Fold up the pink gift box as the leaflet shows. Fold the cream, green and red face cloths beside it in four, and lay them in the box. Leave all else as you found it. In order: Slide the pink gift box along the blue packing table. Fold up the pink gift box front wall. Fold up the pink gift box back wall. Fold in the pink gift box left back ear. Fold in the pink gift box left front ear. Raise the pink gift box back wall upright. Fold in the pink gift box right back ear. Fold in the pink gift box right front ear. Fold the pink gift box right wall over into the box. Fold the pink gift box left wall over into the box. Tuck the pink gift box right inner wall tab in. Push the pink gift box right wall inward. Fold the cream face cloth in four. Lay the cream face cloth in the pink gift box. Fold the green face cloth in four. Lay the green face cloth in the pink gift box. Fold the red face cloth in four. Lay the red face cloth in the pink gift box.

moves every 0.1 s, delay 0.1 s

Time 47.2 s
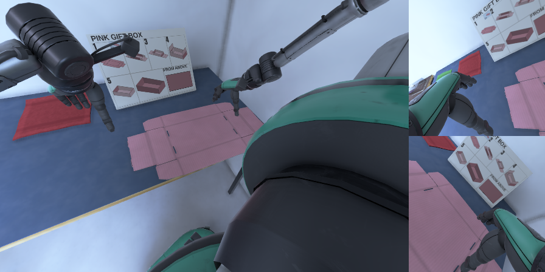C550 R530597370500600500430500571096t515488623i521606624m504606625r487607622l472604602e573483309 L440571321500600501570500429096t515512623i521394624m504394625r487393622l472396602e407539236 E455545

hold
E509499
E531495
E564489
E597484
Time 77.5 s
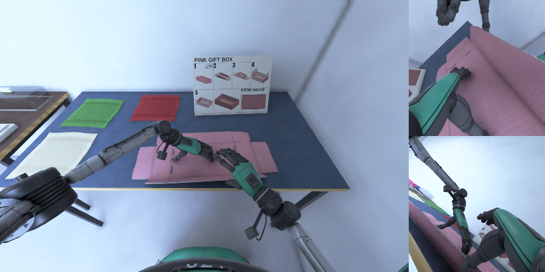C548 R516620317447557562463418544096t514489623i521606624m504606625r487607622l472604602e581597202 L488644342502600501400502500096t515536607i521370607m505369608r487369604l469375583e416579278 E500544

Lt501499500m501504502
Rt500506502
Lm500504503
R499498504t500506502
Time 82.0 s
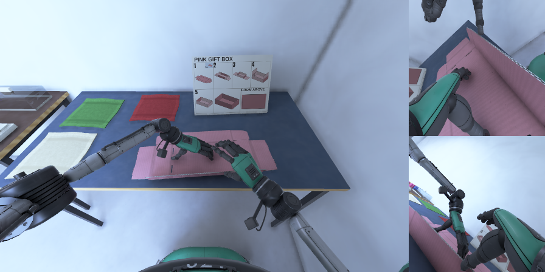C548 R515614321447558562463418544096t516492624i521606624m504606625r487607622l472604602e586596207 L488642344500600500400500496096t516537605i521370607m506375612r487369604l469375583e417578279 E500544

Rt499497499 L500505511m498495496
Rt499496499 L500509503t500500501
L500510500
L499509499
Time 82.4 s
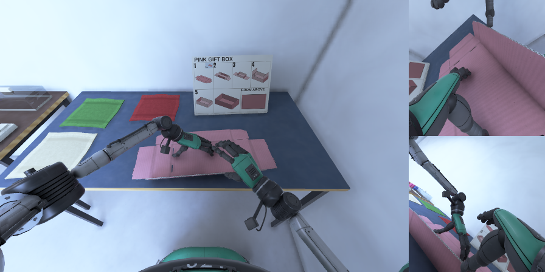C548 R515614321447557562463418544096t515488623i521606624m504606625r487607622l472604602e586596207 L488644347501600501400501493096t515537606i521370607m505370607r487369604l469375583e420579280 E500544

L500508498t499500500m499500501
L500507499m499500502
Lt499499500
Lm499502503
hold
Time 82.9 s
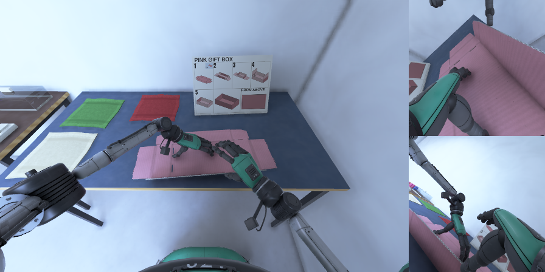C548 R515614321447557562463418544096t515488623i521606624m504606625r487607622l472604602e586597207 L488644348501600501400501493096t515537605i521370607m504367606r487369604l469375583e420579280 E500544

R500501503 Lt500499501m499504504
R499502507
R498503511
R498504513 Lm500505504
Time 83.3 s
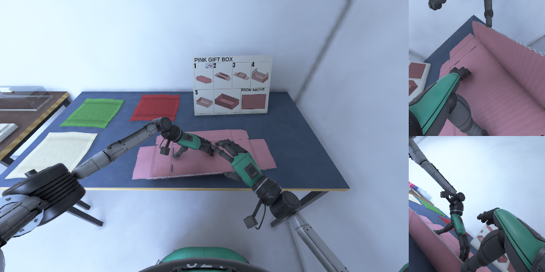C548 R514615323447558562463418544096t515487623i521606624m504606625r487607622l472604602e586597209 L488644348501600501400502493096t515537605i521370607m504367607r487369604l469375583e420579280 E500544

R498503514
R499501516 Lm500506504
R500500519t499502501 Lt500498502
R500502520e502502519 Lm500506505
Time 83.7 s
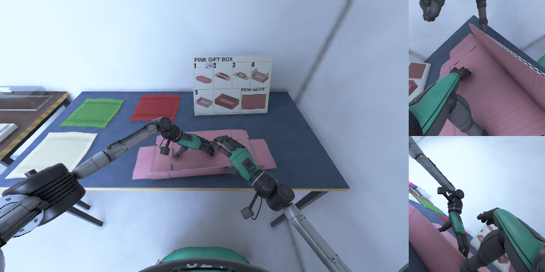C548 R514615329447558562463418544096t516486623i521606624m504606625r487607622l472604602e586599216 L488644348502600501400502493096t515537605i521370607m504368607r487369604l469375583e420579280 E500544

R500504519e499503517 Lm500507505
R501506518t498502500
R500507516t497502500
R500508514t496501499 Lm499508505
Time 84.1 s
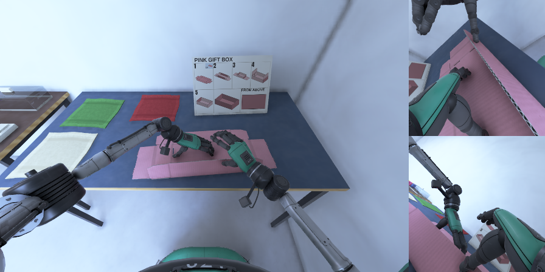C548 R514617336447558562463418544096t517488623i521606624m504606625r487607622l472604602e585600222 L488644348502600501400502493096t515537606i521370607m504368607r487369604l469375583e420579280 E500544

R500508511 Lt500498502
R500508510t495501500
R500506508t495501500 Lm500509505
R500504505t495503500 Lm500509505
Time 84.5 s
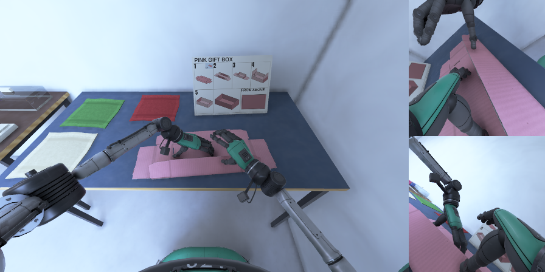C548 R514620339447558562463418545096t517489623i521606624m504606625r487607622l472604602e582602225 L488644348502600501400502493096t515537606i521370607m504368608r487369604l469375583e420579280 E500544

Rt494504500
Lm500509505
Rt494504501 Lm500510505
hold
Lm501510505
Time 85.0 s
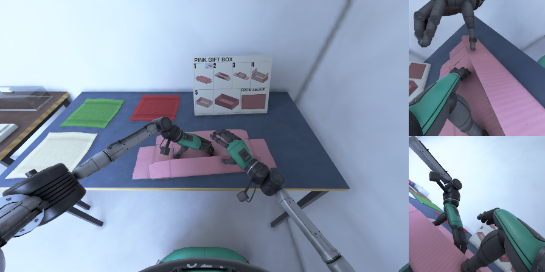C548 R514620340447558562463419545096t515490623i521606624m504606625r487607622l472604602e582602225 L488644348502600501400502493096t515537606i521370607m503369608r487369604l469375583e420579280 E500544

Lt501497502
Rt495502500
hold
Rt496502500 Lm501510505
Lt500497503
hold
Rt497502500
hold
Lm502511506
hold
hold
Rt497501500
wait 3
R500502502t498501500
hold
hold
Lt501497503
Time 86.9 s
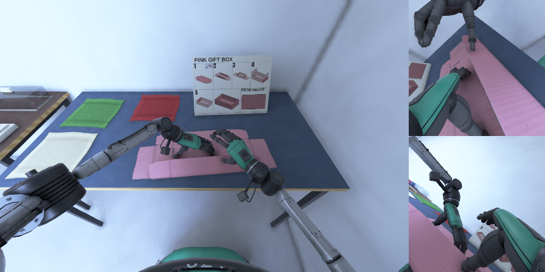C548 R514620340447558562463419545096t515491623i521606624m504606625r487607622l472604602e582602225 L488644348502600501400502493096t515537606i521370607m504369608r487369604l469375583e420579280 E500544

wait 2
R499500505 Lm502512506
R500499509
R500501511
R499505510
R499505507t495503500 Lt500497502m502511506
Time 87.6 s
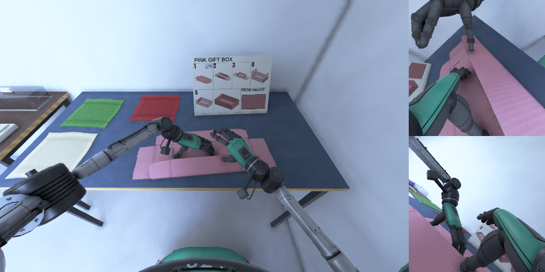C548 R514620342447558562463419545096t517490623i521606624m504606625r487607622l472604602e582602227 L488644348502600501400502493096t515536607i521370607m503370608r487369604l469375583e420579280 E500544

hold
R499504505t494502500
Lm503510505
Rt493502500
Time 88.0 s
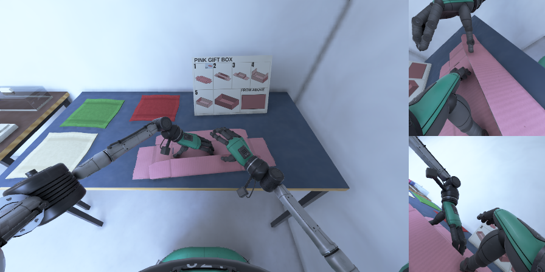C548 R514620343447559562463419545096t517490623i521606624m504606625r487607622l472604602e583602228 L488644348502600502400502492096t515536606i521370607m503371609r487369604l469375583e420579280 E500544

Lm504509505
hold
R500501501
R500498496t494503500 Lt501498502
R500494492t495502499 Lm504509505
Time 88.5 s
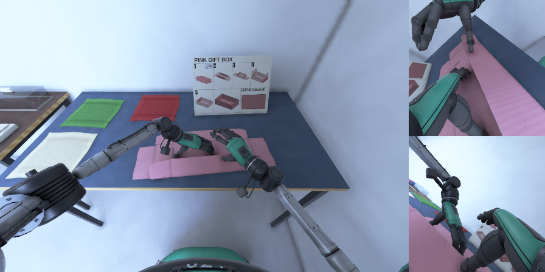C548 R514620342447559562463419545096t516491623i521606624m504606625r487607622l472604602e583601227 L488644348502600502400502492096t515536606i521370607m503370608r487369604l469375583e420579280 E500544

R500491490t497501499 Lt501498502
R500491487t497501500
R500494486t499501500 Lm504508505
R500496485t497502500e504497487
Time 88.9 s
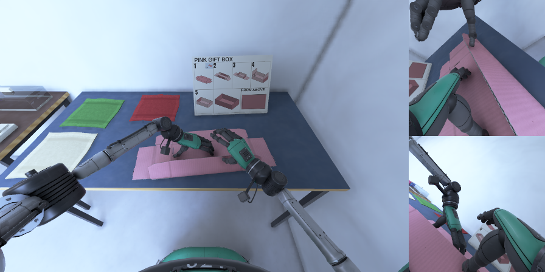C548 R514616336447558562463418544096t513492622i521606624m504606625r487607622l472604602e585600222 L488644348502600501400502492096t516536606i521370607m504370609r487369604l469375583e420579280 E500544

R500497485t500501500e504496487
R500498483
R502499481t502500500 Lt500498501m503508504
R503501479
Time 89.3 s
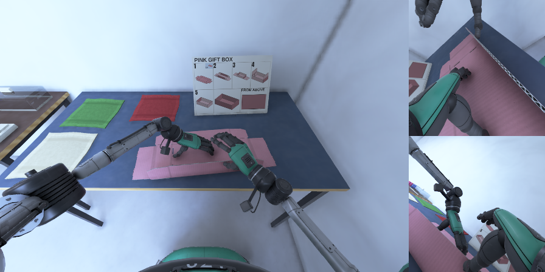C548 R514615329447558562463418544096t512492622i521606624m504606625r487607622l472604602e586598214 L488644348502600501400502492096t516536606i521370607m505370609r487369604l469375583e420579280 E500544

R504501478t502497501
R503501484t502496501 Lm503507504
R501501493 Lt499498501
Rt501499500
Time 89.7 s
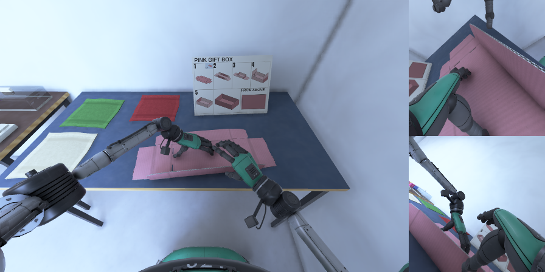C548 R516615321447557563463418544096t514488623i521606624m504606625r487607622l472604602e585597207 L488644348502600501400502492096t515536606i521370607m504370608r487369604l469375583e420579280 E500544

hold
Lt499499501
hold
R500500501499500499500t500503501i500497501m500497500r500497500l500498501 L498505497m503507504
R499499501496502497500t500509501i500492501m500491500r500491500l500494503 L498493497t499500501
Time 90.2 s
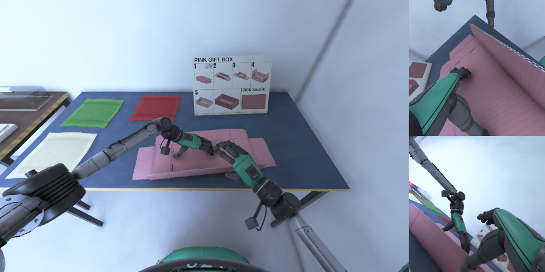C548 R515615321447557562463418544096t515488623i521606624m504606625r487607622l472604602e585597207 L488644348502600501400502492096t515536606i521370607m504370608r487369604l469375583e420579280 E500544

R498498500494505496500t500512501i500489501m500488500r500488500l500492504 L498480499
R498496499493506495500t500512500i500488500m500488500r500488500 L498469501t500501500m500501501
R498496499493506495500t500511500i500489500m500488500r500488500l501495502 L498468502500499501500t501501499m498495497
R499498500492506495500t500512500i500489500m500488500r500488500l501493503e539473542 L497479505499494500500m497494496
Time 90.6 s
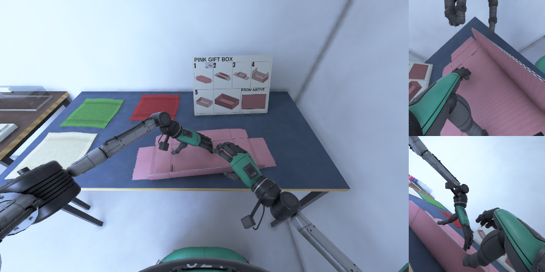C548 R515615321455566560461425553075t515502624i521591626m504592625r488592622l472596606e603588219 L487635347500600501400500493096t514536607i521370607m506375612r487369604l469375583e416576280 E500544

R499499500492506495500t500513500i500489500m500488500r500488500l500488503 L495490508499488500500
R499499500492506494500t500512500i500489500m500488500r500489500l500485502 L494496510500486500500m499498499
R498498499492506494500t500504500i500498500m500499500r500495500l500490500 L494496510500486500500e492496499
R498498499492506494500t501515498i500493499m500496499r500496500l500494499 L494495509500485500500e493496499
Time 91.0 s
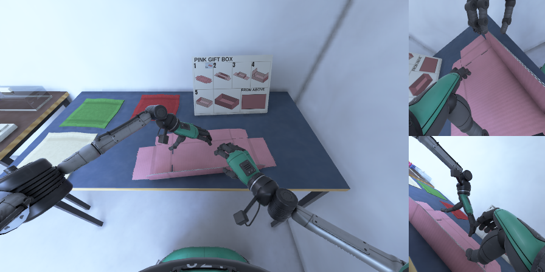C548 R515615321466576555461435565045t515517624i521578626m504577625r488577622l473581610e611581231 L485630351500600500403500476096t515536606i521370607m504370608r487369604l469375583e413574280 E500544

R498499500492506495500t500501500i500497500m500497500l500500499 L494495509500485500500e494497498
R498500501492507496500t500505499i500494499l500499500 L495495509500486500500
R497502501491508497500t501514496i500490498m500493499 L494496510500486500500
R497503501491508497500t500497500i500501500m500499500 L494495510501485500500
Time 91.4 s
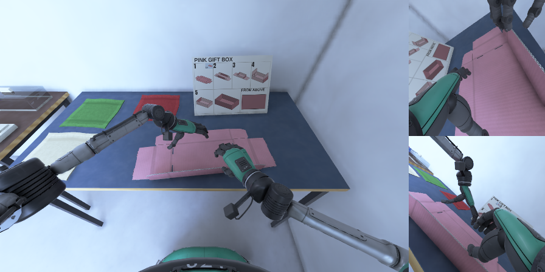C548 R514615321477584548464446576035t515523624i521572625m504574625r488575622l472578609e609583238 L483628355500600500410500456096t515536606i521370607m504370608r487369604l469375583e411574279 E500544

R496503501492508497500i500504501m500501500l500499500 L494495510501485500500
R497504501492508498500e491504519 L494495509500486501500
R498504500493508498500 L495495509500486501500
R499503500496505498500 L495497510500485500500
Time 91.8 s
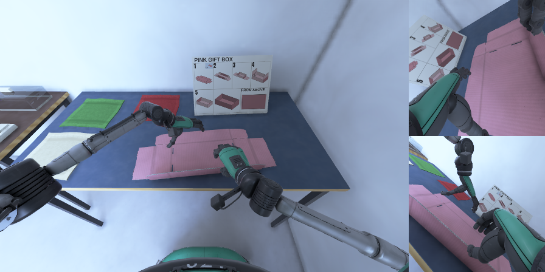C548 R513617321485590540472457586039t515520624i521574625m504574625r488575622l472577609e605585244 L480626359500600500422500437096t515536606i521370607m504370608r487369604l469375583e410573279 E500544

R499501499499502499500 L496499509500486500500
L498500504500491500500
hold
hold
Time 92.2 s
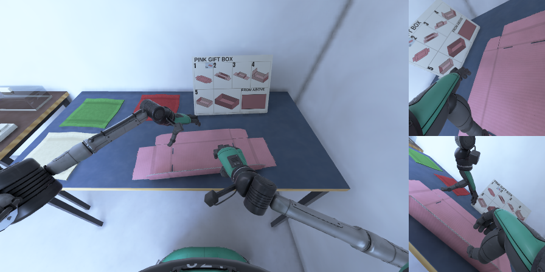C548 R513617320487591539475459588040t515519624i521574625m504574625r488575622l472577609e604586244 L479626362500600499433500425096t515536606i521370607m504370608r487369604l469375583e410574279 E500544

hold
Lt507496503i500499500m500499500
Lt536473511i502496498m500497501r500499500
R500500500 Lt561440504i504491494m500487499r499498500l498500500
Lt558411484i505489492m500482496r497491496l495501501
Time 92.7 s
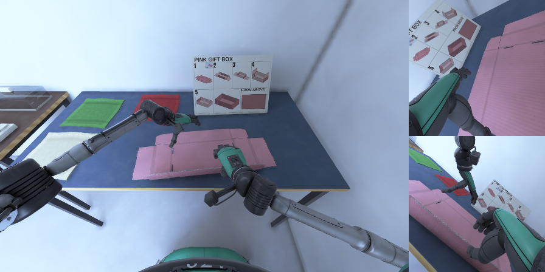C548 R513617320487591539475459588040t515519624i521574625m504574625r488575622l472577609e604586244 L479626362500600500433500425096t539522615i522367605m504367609r487368604l469375583e410574279 E500544

Lt522400463i503493494m500485495r496490496l492500500
Lt484418462i502496496m501494498r496490494l493500499
Lt477454477m501498499r498497499
Lt485483491i500502502m500499500l498500499
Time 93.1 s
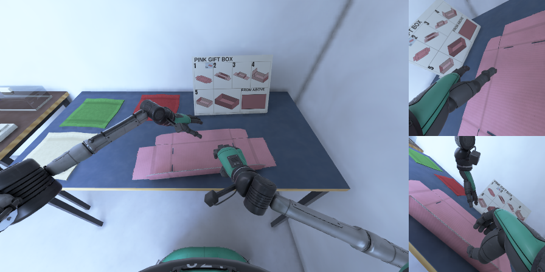C548 R513617320487591539475459588040t515519624i521574625m504574625r488575622l472577609e604586244 L479626362500600500433500426040t574408577i526357598m504349604r483356598l461377585e410574279 E500544

Lt494496500i499520513m500510508r500507505l499502501
Lt498501504i497543514m500536516r502524513l501511508
Lt500504506i497550505m500553509r503547512l505530512
Li498538494m500551497r503548503l507544504
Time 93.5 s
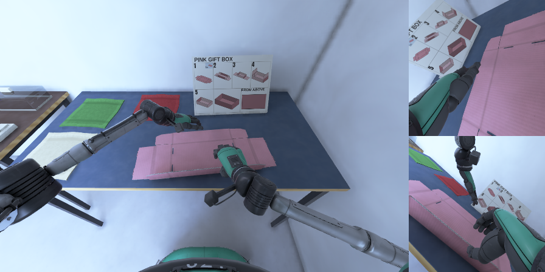C548 R513617320487591539475459588040t515519624i521574625m504574625r488575622l472577609e604586244 L479626362500600500433500426003t564401576i524391612m505374618r484374610l462386594e410574279 E500544

Lt501502502i499519494m500530493r502535495l505537496
Lt501501500i500508497r501516495
Lt500501500m500504499r500507497
Lr500504497l501503498
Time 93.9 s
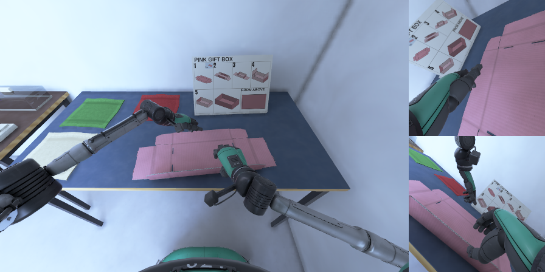C548 R513617320487591539475459588040t515519624i521574625m504574625r488575622l472577609e604586244 L479626362500600500433500426000t565404579i523419605m505415612r487419608l467429593e410574279 E500544

R499501500500503498500 L498500503500496500500l501502498
R498503500500507495500 L496500508500490500500
R496505500500510493500 L495500512500485500500
R495505500500511492500 L495500513501484500500
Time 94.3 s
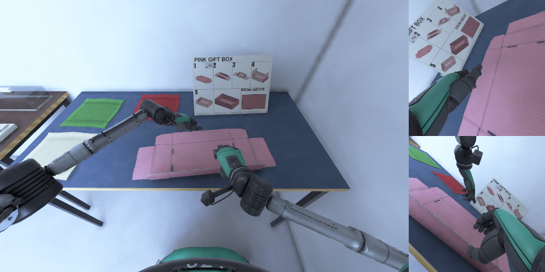C548 R513618320492592539477460589040t515519624i521574625m504574625r488575622l472577609e601588244 L478626363500600500438500421000t564404579i523420605m505416612r487422605l469431591e410574279 E500544

R496505500500512491500 L495500513501484500500
R496504500500512492500 L495500513500484501500
R497506501500508494500 L496499513500484501500
R499510502 L495499513501484500500
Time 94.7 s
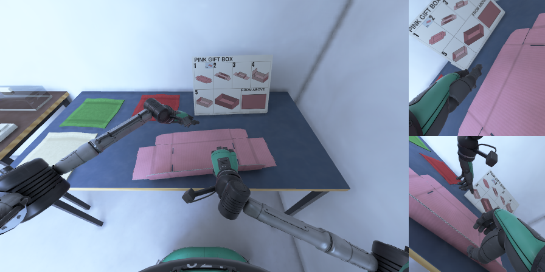C548 R512621321511592539490462592040t515519624i521574625m504574625r488575622l472577609e588597247 L476626370500600500462500408000t564404579i523420605m505416612r487422605l468431591e415575281 E500544

R500512503500501499500 L495500512501484500500
R500512503 L495501512500484501500
R500512503 L496500513500484501500
R499513503 L495499513500484500500
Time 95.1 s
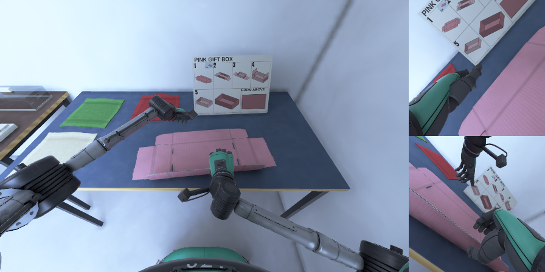C548 R512626322514591538491463592040t515519624i521574625m504574625r488575622l472577609e587597246 L474626375500600500485500401000t564404579i523420605m505416612r487422605l468431591e420575283 E500544

R499513503 L495499513501484500500
R500512503 L495500513501484501500
R500509502 L497500509500488501500
hold
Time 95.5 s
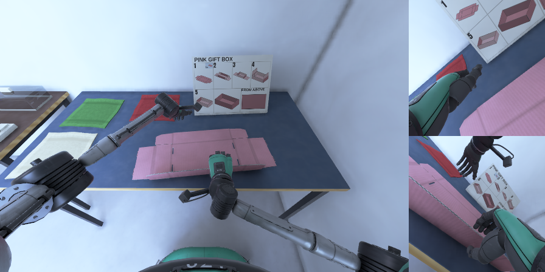C548 R512631323513591538490463592040t515519624i521574625m504574625r488575622l472577609e586597246 L471626381500600500508500400000t564404579i523420605m505416612r487422605l468431591e426575285 E500544

hold
hold
hold
Rr500499500l500499500
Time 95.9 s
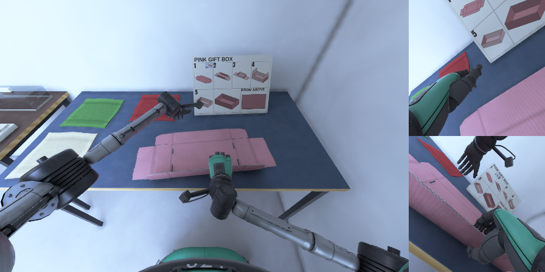C548 R511632323513591538490463592040t515519624i521574625m504574625r488575622l472577609e586598246 L471626381499600500510500401000t564404579i523420605m505416612r487422605l468431591e426575286 E500544

Rt500505500i500495500m500495500r500495500l500494500
Rr500495500
Ri500495500m500495500r500495500l500495500
Rt500503500i500495500m500495500r500495500l500495500
Rt500503500i500495500m500496500r500495500l500495500
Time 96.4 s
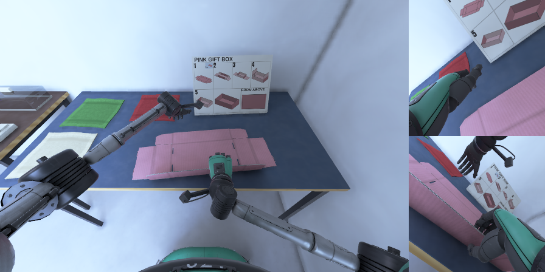C548 R511632323513591538490463592030t515524624i521569625m504569625r488569622l472570609e586598246 L471626381499600500510500401000t564404579i523420605m505416612r487422605l468431591e426575286 E500544

Ri500495500m500495500r500495500l500495500
Rt500503500i500495500m500495500r500495500l500495500
Rt500503500i500495500m500495500r500495500l500495500
Rt500504500i500495500m500495500r500495500l500495500
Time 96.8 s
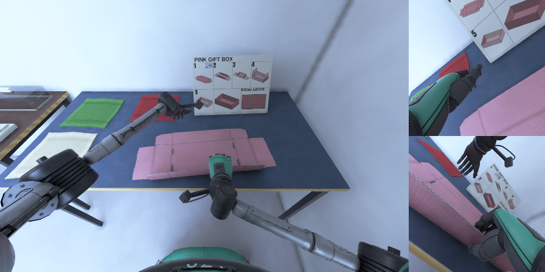C548 R511632323513591538490463592020t515527624i521562625m504562625r488563622l472564609e586598246 L471626381499600500510500401000t564404579i523420605m505416612r487422605l468431591e426575286 E500544

Rt500504500i500495500m500495500r500495500l500495500
Rt500504500i500495500m500495500r500494500l500495500
Rt500504500i500494500m500495500r500494500l501495500
Rt500504500i500494500m500495500r500494500l501495500
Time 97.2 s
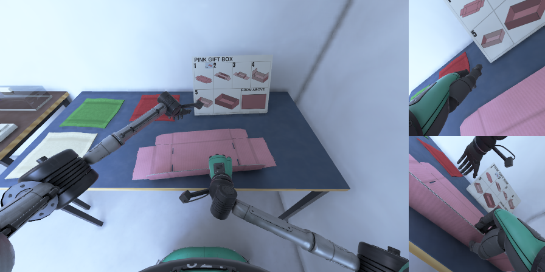C548 R511632323513591538490463592010t515531624i521557626m504557625r488557622l472558609e586598246 L471626381499600500510500401000t564404579i523420605m505416612r487422605l468431591e426575286 E500544

Rt500504500m500495500
Rt499504500l500498500
Rt500503499i500497499m500500499r500496499l500496500
Rt501509497i500494498m500499499r500495499l500495500
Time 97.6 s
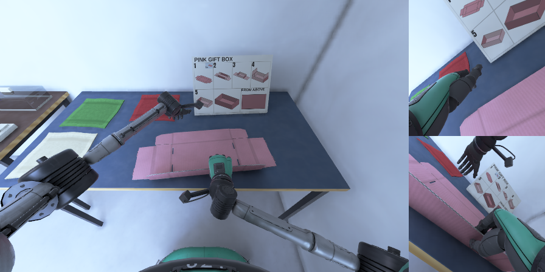C548 R511631323513591538490463592001t515535625i521551626m504551626r487552622l472553609e586598246 L471626381499600500510500401000t564404579i523420605m505416612r487422605l468431591e426575286 E500544

Rt501515494i499492496m500497498r500497499l501497500
Rt501517494i499492496r501497499
Rt501517494i499491496m500497498r501497499l501499500
Rt501516495m500497499l500499500
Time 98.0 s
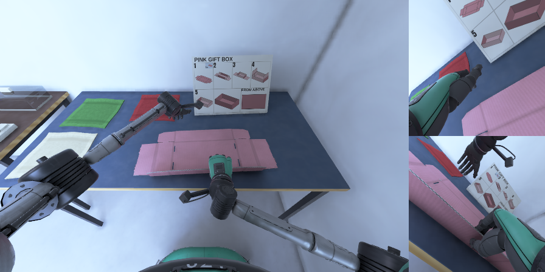C548 R511632323513591538490463592000t515537624i521550625m504550624r487549622l473550610e586597246 L471626381499600500510500401000t564404579i523420605m505416612r487422605l468431591e426575286 E500544

hold
hold
Ri499490496
hold
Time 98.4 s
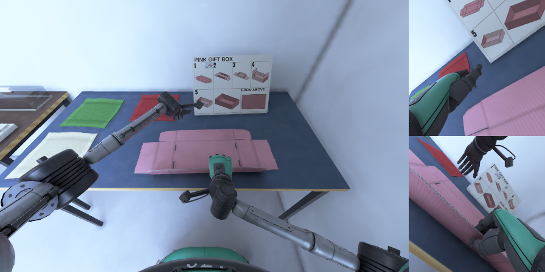C548 R511632323513591538490463592000t516537624i522550625m504550625r488549622l473549610e586598246 L471626381499600500510500401000t564404579i523420605m505416612r487422605l468431591e426575286 E500544

hold
R500500498504500501500 L500506500e499498501
R501501496508500501500 L499512501
R501502494510500501500 L499514501
R501502494511500501500 L501515500
